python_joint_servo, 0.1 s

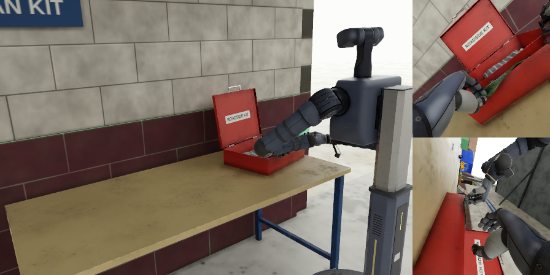R joints -5 30 -6 97 123 -55 -154, 492 -164 131, 83 49 -25, -36 83 42, 42, tips 15 18 124, 21 75 125, 4 76 125, -12 77 122, -27 78 109. L joints 47 25 -95 116 -20 -98 96, 477 40 105, 48 5 -88, -87 -9 -48, 0, tips 16 -45 122, 20 -58 125, 4 -56 124, -13 -53 122, -28 -54 109. Torso joints 783. Base. Camera -775 1375 697, 80 -54 -25, -56 -82 -4
right.servo_j([-0.081, 0.516, -0.099, 1.695, 2.145, -0.964, -2.692])
right.gripper.move(0.042)
right.move_thumb(0.015, 0.018, 0.124)
right.move_index(0.021, 0.075, 0.125)
right.move_middle(0.004, 0.076, 0.125)
right.move_ring(-0.012, 0.077, 0.122)
right.move_little(-0.027, 0.078, 0.109)
left.servo_j([0.828, 0.433, -1.652, 2.017, -0.344, -1.702, 1.680])
left.gripper.move(0.000)
left.move_thumb(0.016, -0.045, 0.122)
left.move_index(0.020, -0.058, 0.125)
left.move_middle(0.004, -0.056, 0.124)
left.move_ring(-0.013, -0.053, 0.122)
left.move_little(-0.028, -0.054, 0.109)
torso.move(0.783)
base.move(0.000, 0.000, 0.000)

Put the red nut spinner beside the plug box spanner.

right.servo_j([-0.089, 0.545, -0.123, 1.757, 2.113, -0.809, -2.537])
right.gripper.move(0.043)
right.move_thumb(0.015, 0.017, 0.124)
right.move_index(0.021, 0.076, 0.125)
right.move_little(-0.027, 0.079, 0.109)
left.servo_j([0.829, 0.433, -1.651, 2.018, -0.343, -1.703, 1.679])
left.move_thumb(0.016, -0.054, 0.118)
left.move_index(0.020, -0.049, 0.122)
left.move_middle(0.004, -0.054, 0.123)
